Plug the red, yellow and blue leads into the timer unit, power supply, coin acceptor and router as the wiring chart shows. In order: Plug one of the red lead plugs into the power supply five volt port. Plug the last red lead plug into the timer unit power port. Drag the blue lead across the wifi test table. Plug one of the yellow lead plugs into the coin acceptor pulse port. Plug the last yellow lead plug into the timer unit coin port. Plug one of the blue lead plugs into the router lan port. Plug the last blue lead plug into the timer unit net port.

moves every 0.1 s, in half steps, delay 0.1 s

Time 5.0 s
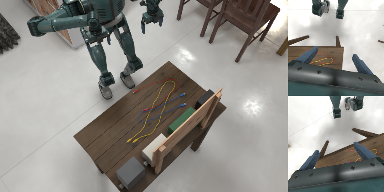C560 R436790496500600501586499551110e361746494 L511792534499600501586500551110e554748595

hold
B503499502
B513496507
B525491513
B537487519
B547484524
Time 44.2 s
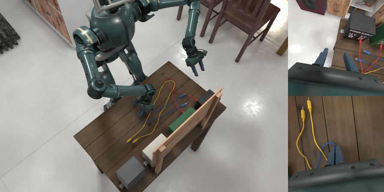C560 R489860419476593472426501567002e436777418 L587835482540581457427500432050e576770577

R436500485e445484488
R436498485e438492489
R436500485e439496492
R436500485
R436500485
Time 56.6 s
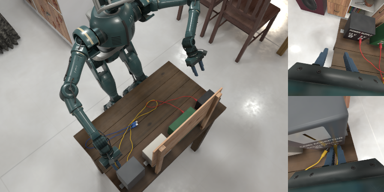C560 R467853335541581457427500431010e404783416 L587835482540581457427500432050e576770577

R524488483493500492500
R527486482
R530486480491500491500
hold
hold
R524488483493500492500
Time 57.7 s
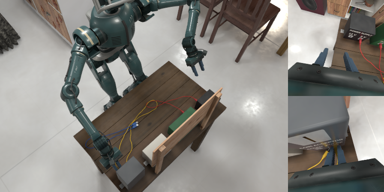C560 R467853335540581458427500432011e404783416 L587835482540581457427500431050e576770577

hold
hold
R504498500498498499522
hold
hold
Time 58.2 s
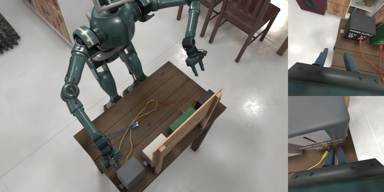C560 R467852335540581457427500431017e404783416 L587835482540581457427500432050e576770577

hold
hold
hold
hold
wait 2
R496494504
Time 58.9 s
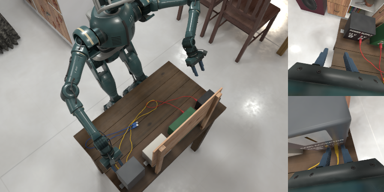C560 R467852335540581457428500431033e404783416 L587835482540581457427500432050e576770577

R490484511
R481468520500502500500
R478460529500506500500
R494474530500518500500
R513494527500530500500
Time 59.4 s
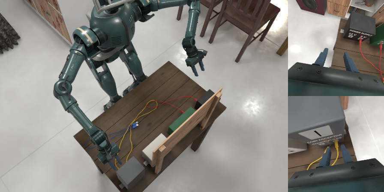C560 R464845341537581455423500436033e395777418 L587835482540581457427500432050e576770577

R523504525500534500500
R524506523500536500500
R523506521501536498500
R525506522501536498500
R525508522500536500500
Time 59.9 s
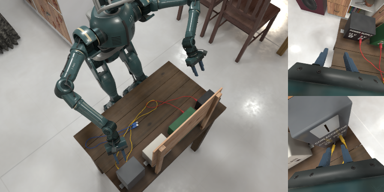C560 R470847347521581445407500464033e401774417 L587835482540581457427500432050e576770577

R524508523500536500500
R523506521498534499500
R521506520498530499500
R516506517500524500500
R510504512500516500500
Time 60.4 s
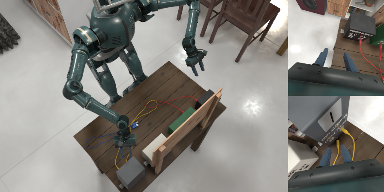C560 R476849353504581441400500493033e412774415 L587835482540581457427500432050e576770577

R506502505500510500500
hold
R502500501502502501500
hold
hold
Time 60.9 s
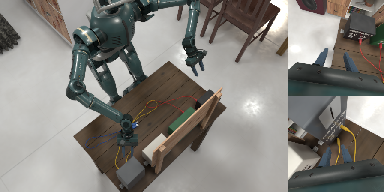C560 R477849354501581441400500498033e414774415 L587835482540581457427500432050e576770577

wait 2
R496508498500500500488
R494516495
R492528489500502500500
R492536489
R493534492498502499500
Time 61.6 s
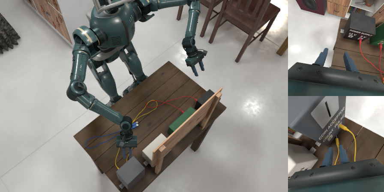C560 R476855352501581441400500498021e415777415 L587835482540581457427500432050e576770577

R496528496
R499522497
R500520500
R500514500
R500510500
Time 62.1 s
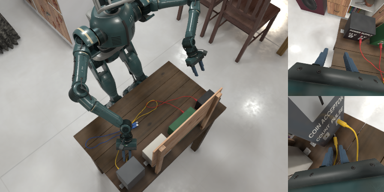C560 R475861351501581441400500499021e416780415 L587835482540581457427500432050e576770577

hold
hold
R500500500500500500480
hold
hold
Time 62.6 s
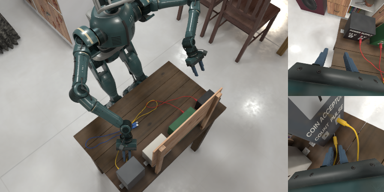C560 R475861351501581441400500499009e417781415 L587835482540581457427500432050e576770577

hold
R501500503
R502498510
R501496516
R503496526500494500500
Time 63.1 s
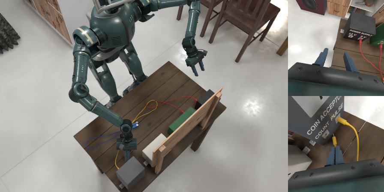C560 R475861353501581441400500499002e416780415 L587835482540581457427500432050e576770577

R503498533500486500500
R503500530500480500500
R502502523502476501500e475488501
R503502517502478501500
R503500513500484500500
